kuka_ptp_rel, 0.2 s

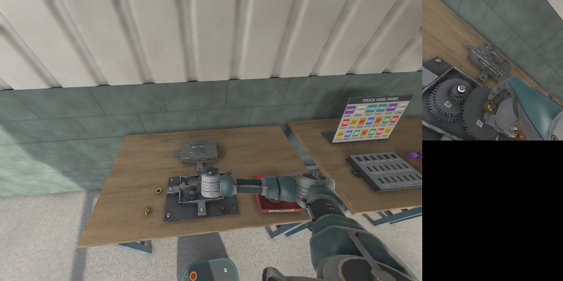R joints 45 36 -85 112 9 -80 86, 465 -39 908, 4 -1 -100, 100 -6 4, 28, tips 14 23 124, 21 66 125, 4 66 125, -12 60 122, -28 62 109. Torso joints 848. Base. Head -8 47. Camera 132 -14 1569, 67 -9 -73, -14 -99 0

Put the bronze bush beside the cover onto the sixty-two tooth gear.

GRIP(33.4)
SET_thumb({thumb_x 0.0, thumb_y -3.7, thumb_z 0.0})
SET_index({index_x 0.0, index_y 4.0, index_z 0.1})
SET_middle({middle_x -0.1, middle_y 4.9, middle_z 0.1})
SET_ring({ring_x 0.0, ring_y 3.8, ring_z 0.0})
SET_little({little_x 0.0, little_y 3.8, little_z 0.0})
